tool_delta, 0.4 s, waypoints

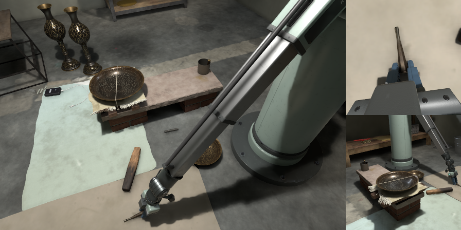R -149 1012 314, -38 91 -15, -37 0 93, 21. Camera 1036, -1 74 67, 100 2 0

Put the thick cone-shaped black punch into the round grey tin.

R506524443500500500479
